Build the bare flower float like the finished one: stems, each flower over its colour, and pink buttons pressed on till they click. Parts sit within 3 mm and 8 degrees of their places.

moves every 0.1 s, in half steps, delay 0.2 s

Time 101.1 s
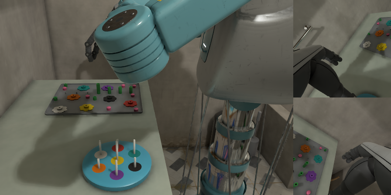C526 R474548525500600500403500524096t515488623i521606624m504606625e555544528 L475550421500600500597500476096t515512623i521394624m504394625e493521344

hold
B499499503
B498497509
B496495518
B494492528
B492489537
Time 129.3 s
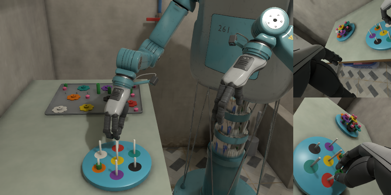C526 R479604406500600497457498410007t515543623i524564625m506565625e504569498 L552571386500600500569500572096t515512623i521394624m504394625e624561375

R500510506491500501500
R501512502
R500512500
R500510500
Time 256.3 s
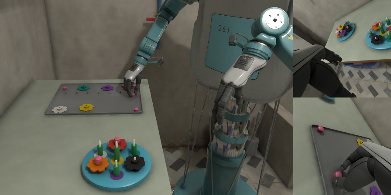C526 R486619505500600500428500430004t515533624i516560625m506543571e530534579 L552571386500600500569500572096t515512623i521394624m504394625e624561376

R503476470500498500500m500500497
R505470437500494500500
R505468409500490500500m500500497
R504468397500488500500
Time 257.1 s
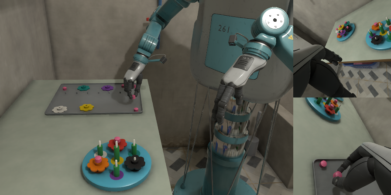C526 R488608476500600500437500422004t515533624i516560625m506544565e514548566 L552571386500600500569500572096t515512623i521394624m504394625e624561376

R505476387500484500500m500501499
R506478385498484499500
R506480385498484499500
R506482385498484499500
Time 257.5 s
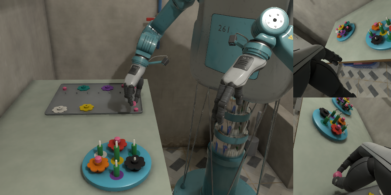C526 R489603452500600500446501416005t515533624i516560625m507544563e506562545 L552571386500600500569500572096t515512623i521394624m504394625e624561375

R505482387498484501500
R505484387498484501500
R508486385500484500500
R508490385500484500500
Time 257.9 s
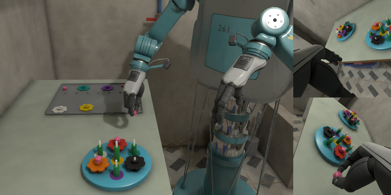C526 R490600430500600500456500410005t515533624i516560625m507545563e503568526 L552571386500600500569500572096t515512623i521394624m504394625e624561376

R506494385498484499500
R505498387498484499500
R506504391498488499500
R506514399498490501500
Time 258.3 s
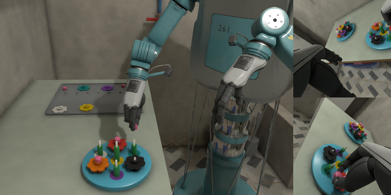C526 R492598403500600501468501405005t515533624i516560625m507545563e501567496 L552571386500600500569500572096t515512623i521394624m504394625e624561376

R505524422498494501500
R501530454
R500526481
hold
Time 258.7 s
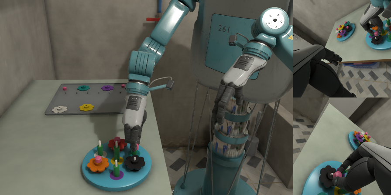C526 R493602386500600500473500404005t515533624i516560625m507545563e504564482 L552571386500600500569500572096t515512623i521394624m504394625e624561376

R500504500
hold
hold
hold
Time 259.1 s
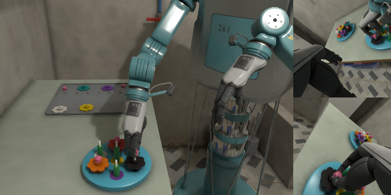C526 R493604385500600500473500404005t515533624i516560625m507545563e505564480 L552571386500600500569500572096t515512623i521394624m504394625e624561376

R499502498
R499504496
R499504496
R498506499
R500508500
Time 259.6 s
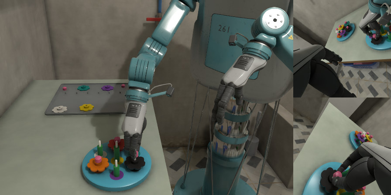C526 R493605384500600499473499404005t515533624i516560625m507545563e505563480 L552571386500600500569500572096t515512623i521394624m504394625e625561376

R500510500
R500510500
R500510500
hold
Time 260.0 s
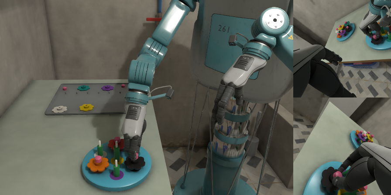C526 R493607384500600500473500404005t515533624i516560625m507545563e505564480 L552571386500600500569500572096t515512623i521394624m504394625e625561376

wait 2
Rt501506498i501494498
Rt499500500i500499500
Rt500499500i500501500
Rt500499500i500502500
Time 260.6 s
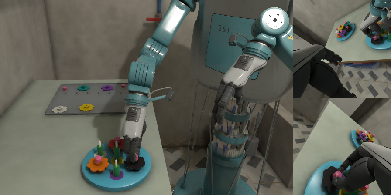C526 R493608384500600499473499404005t515532624i516561625m507545563e506564480 L552571386500600500569500572096t515512623i521394624m504394625e624561376

Rt500498500i500502500
Rt501497500i500503500
Rt500495500i499505500m500500503
Rt500497500i500504500m500500505
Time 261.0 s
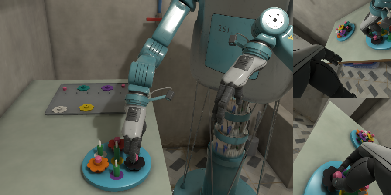C526 R493608384500600499473500404010t515529624i515563625m507545563e506564480 L552571386500600500569500572096t515512623i521394624m504394625e624561376

Rt500498500m500497506
Ri500501500m500499506
R500496500m500501504
R500486500m500501504
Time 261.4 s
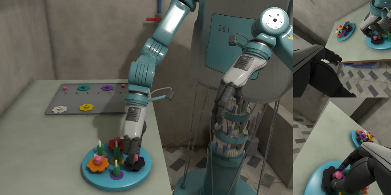C526 R493608384500600499473500404014t515526624i515568626m507542569e506564480 L552571386500600500569500572096t515512623i521394624m504394625e624561376

R501478504
R503478511
R504488520m500500501
R506494529
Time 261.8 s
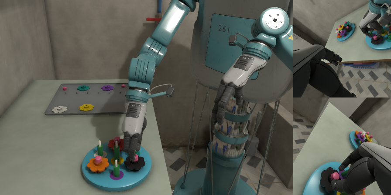C526 R493604385500600499473499404014t515526624i515568626m507543573e505564480 L552571386500600500569500572096t515512623i521394624m504394625e624561376

R506500527
hold
hold
R500500500
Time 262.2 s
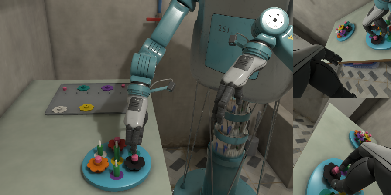C526 R494603390500600499473499404014t515526624i515568626m507543574e504566485 L552571386500600500569500572096t515512623i521394624m504394625e625561376

hold
hold
R500504500
R499512502
R501520502
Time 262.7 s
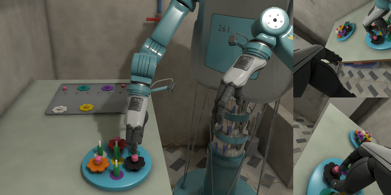C526 R494603390500600499473499404014t515526624i515568626m507543574e504566485 L552571386500600500569500572096t515512623i521394624m504394625e625561376

R501526502
R501538504
R500540506
R501540509i500504501
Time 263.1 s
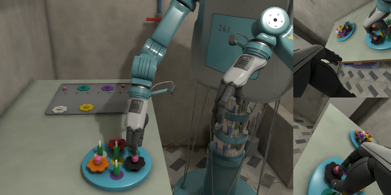C526 R494605390499600497473497404013t515526624i515565624m507543574e505566486 L552571386500600500569500572096t515512623i521394624m504394625e625561376

R501526511i499506502
R500500508
R499488504i499506502
Ri500505501
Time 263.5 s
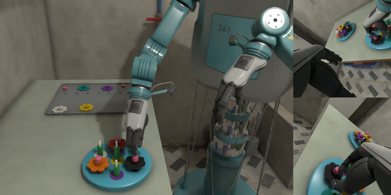C526 R494605390500600498473498404014t515526624i515567625m507543574e505566486 L552571386500600500569500572096t515512623i521394624m504394625e625561376

Ri500501500
R500498500i500498500
R500498500
R499490504
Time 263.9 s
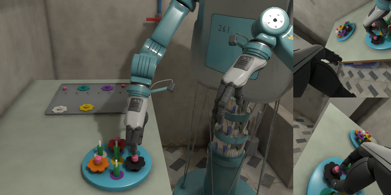C526 R494604390500600499473499404016t515526624i515570626m507543574e505566486 L552571386500600500569500572096t515512623i521394624m504394625e624561375

R495476509
R490460518
R485448529
R484452533
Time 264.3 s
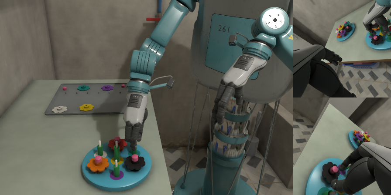C526 R493599392500600499473499404015t515526624i515569626m507543574e503565487 L552571386500600500569500572096t515512623i521394624m504394625e624561376

R486470527502500499500
R490488518
hold
R499500502
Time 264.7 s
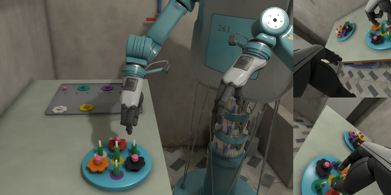C526 R490592398500600500473500404015t515526624i515569626m507543574e499564490 L552571386500600500569500572096t515512623i521394624m504394625e625561376

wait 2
Rt500499500i500501500
Rt500491502i500510502
Rt500477502i500524501
Rt500468499i500531498
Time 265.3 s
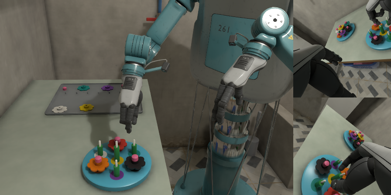C526 R490592398500600500473500404018t515524625i515571627m507543574e499564491 L552571386500600500569500572096t515512623i521394624m504394625e624561376

Rt500471497i500526496
hold
hold
hold
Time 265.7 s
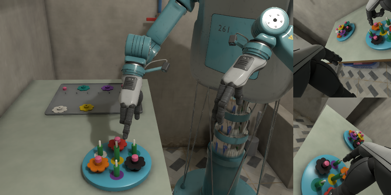C526 R490592398500600500473500404069t515490624i515604624m507543574e499564491 L552571386500600500569500572096t515512623i521394624m504394625e624561376

hold
R493496517t500509501i500495501
R483494537500502500500t500515502i500489502
R468498563500506500500t500515499i500489501
R457504581500510500500t500511494i500487496
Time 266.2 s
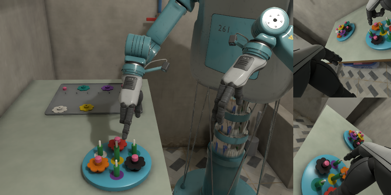C526 R489591400500600500473500404065t515493624i515602625m507543574e498564494 L552571386500600500569500572096t515512623i521394624m504394625e624561376

R453510592500516500500t500510487i500489490e485498591
R452512596500520500500t501510484i501488484e488496595
R451514598500520500500t501509488i501490487
R450516596500520500500t501511493i501490492
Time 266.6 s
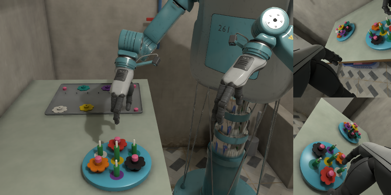C526 R480592418500600500464500407038t515510616i515584618m507543574e495564512 L552571386500600500569500572096t515512623i521394624m504394625e625561376

R450516596500520500500t500503497i501495497
R452516594500520500500t500505499
R452516594502520501500t500503500i500497500
R452518594502520501500i500497500
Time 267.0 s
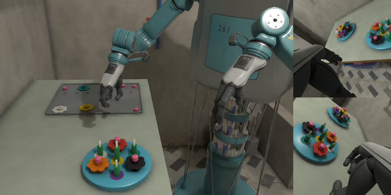C526 R471595436500600499452499412024t516520606i516574608m507543574e496562527 L552571386500600500569500572096t515512623i521394624m504394625e624561375

R450520596500520500500
R450520596500522500500t500499499i500498499
R452520596500522500500t501500500i500499500
R452520594502520501500i500498500
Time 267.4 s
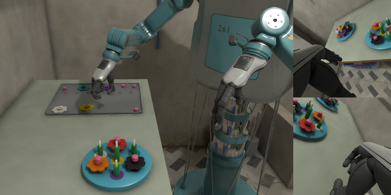C526 R459599459500600499438499422019t516523606i517571607m507543574e499554549 L552571386500600500569500572096t515512623i521394624m504394625e624561375

R452520594502520501500t500504499i500496499m500500498
R452520596500520500500t500501500i500501500m500500501
R452522596500520500500
R452522594502520501500
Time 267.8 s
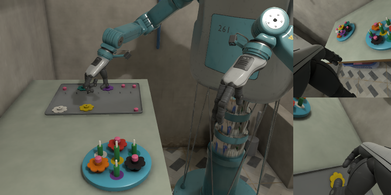C526 R450603477500600500428500431018t517523606i517568607m507543573e502548558 L552571386500600500569500572096t515512623i521394624m504394625e624561375

R451524594502520501500
R451524594500520500500
R452526594500520500500
R455526593502520501500
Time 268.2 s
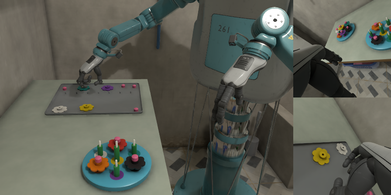C526 R438608500500600499417500444018t517524606i517570607m507543575e506543566 L552571386500600500569500572096t515512623i521394624m504394625e624561375

R457526585502516501500
R461526574
R471524554499504502500
R483520535
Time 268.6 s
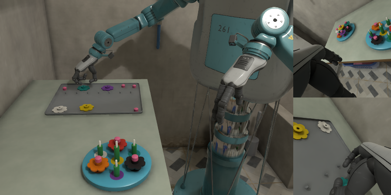C526 R429614518500600499411500454018t517524606i517570607m507543575e506540567 L552571386500600500569500572096t515512623i521394624m504394625e624561375

R493512517
R496504505502500501500
hold
hold
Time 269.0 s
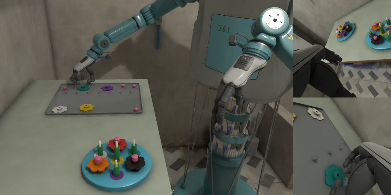C526 R426617525500600499411499455018t517524606i517570607m507543575e506540567 L552571386500600500569500572096t515512623i521394624m504394625e624561375

hold
hold
R500508500
R500516500
R500520500
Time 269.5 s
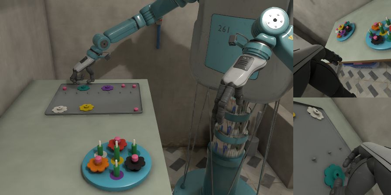C526 R425617525499600500411499455018t517524606i517570607m507543575e505540566 L552571386500600500569500572096t515512623i521394624m504394625e624561375

R500520500
R500518500
R499512502
hold
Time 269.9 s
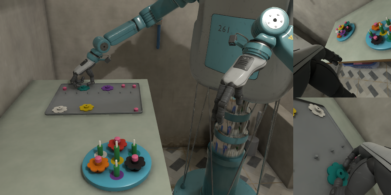C526 R425621525500600500411499455018t517524606i517570607m507543575e505542565 L552571386500600500569500572096t515512623i521394624m504394625e624561375

hold
Rt500502500i500498500
Rt500505500i500496500
Ri500496500
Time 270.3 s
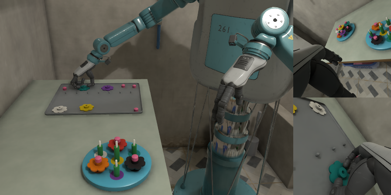C526 R425622525499600500411499455018t517524606i517570607m507543575e505543565 L552571386500600500569500572096t515512623i521394624m504394625e624561375

Ri500496500
Ri500496500
Rt500501500i500496500
Rt501502500i501496500
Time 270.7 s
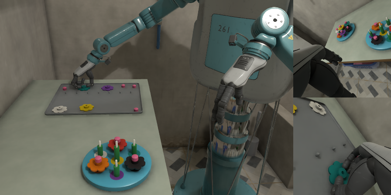C526 R425623525499600500411499455010t517529606i518565607m507543575e505543565 L552571386500600500569500572096t515512623i521394624m504394625e624561375

Rt501503500i501496500
Rt500500499i500499500
Rt500501499i500498499m500500498
R501500498t500502498m500500497
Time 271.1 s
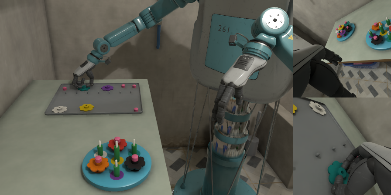C526 R425622525499600500411499455008t518530607i518562608m507543575e505543565 L552571386500600500569500572096t515512623i521394624m504394625e624561375

R502492494t500501499i500499499m500500497
R507482485t500502499i500498499m500500497
R520476460500496500500t500502500m500500497
R535474433500492500500m500500497
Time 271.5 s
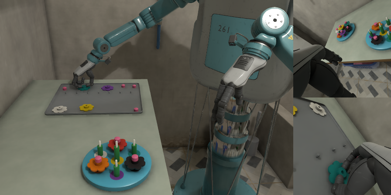C526 R426621524499600500411499455008t518530606i518563607m507543571e506543565 L552571386500600500569500572096t515512623i521394624m504394625e624561375

R545476415501488498500i501497499m500500497
R547476408501484498500i501496499
R550480404498482499500t500502499m500501498
R553482403498480499500t500503498i501495498m500500497
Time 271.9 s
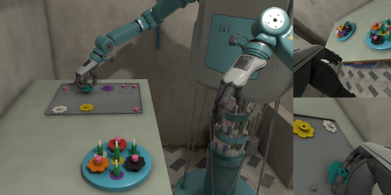C526 R435615507500600500415500448008t518530606i518563608m507544568e507545565 L552571386500600500569500572096t515512623i521394624m504394625e624561375

R553482403500480500500t500504498m500500497
R551482403500480500500i501494497m500500497
R551484403498480499500m500501498
R551484403498480499500
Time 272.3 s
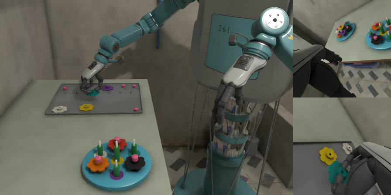C526 R444612489500600500422500438007t518531606i518562608m507544565e507549561 L552571386500600500569500572096t515512623i521394624m504394625e624561375

R551486403501480498500
R551486403501480498500
R551486403500480500500
R553486403498480499500
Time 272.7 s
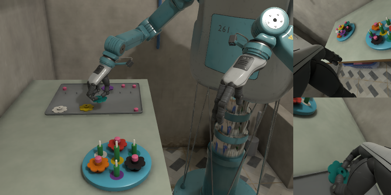C526 R455609468500600500432500427008t518531606i518562608m507545563e504555553 L552571386500600500569500572096t515512623i521394624m504394625e624561375

R551486403498480499500
R551488403500480500500
R551488403500480500500
R551490403500480500500
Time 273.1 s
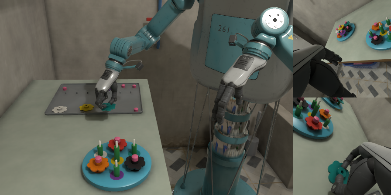C526 R467606445500600500445500417008t518531606i518562608m507545563e501564534 L552571386500600500569500572096t515512623i521394624m504394625e624561375

R551490403498480499500
R553490403498480499500
R553492403500482500500
R551494403500482500500
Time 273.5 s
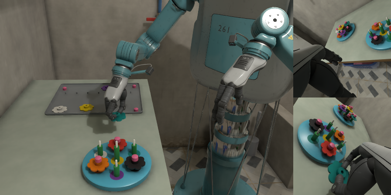C526 R478603424500600500458500409008t518531606i518562608m507545563e500568516 L552571386500600500569500572096t515512623i521394624m504394625e624561375

R546496410500486500500
R543498421498492499500
R533504441498496499500
R520508462
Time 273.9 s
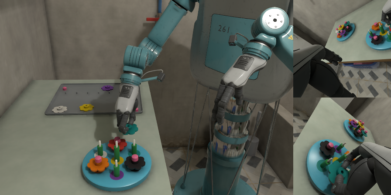C526 R488603406500600501467501406008t518531606i518562608m507545563e502569502 L552571386500600500569500572096t515512623i521394624m504394625e624561375

R508506481
hold
hold
hold
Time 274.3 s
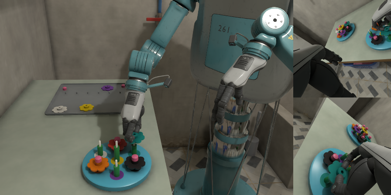C526 R491604399500600500468500405008t518531606i518562608m507545563e505568493 L552571386500600500569500572096t515512623i521394624m504394625e624561375

R499502502
R498504501
R498506499
R498508499
R500510500
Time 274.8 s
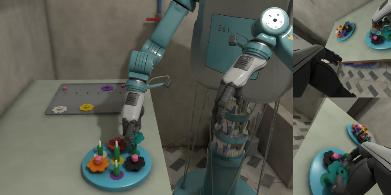C526 R491604399500600500468500405008t518531606i518562608m507545563e505569494 L552571386500600500569500572096t515512623i521394624m504394625e624561375

R500512500
R500512500
R500510500
R500510500
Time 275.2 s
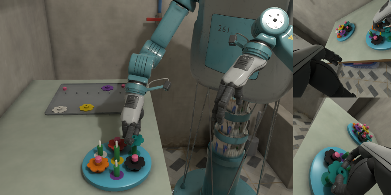C526 R491607399500600500468500405008t518531606i518562608m507545563e505569494 L552571386500600500569500572096t515512623i521394624m504394625e624561375

R500510500
R500512500
R500512500
R500508500
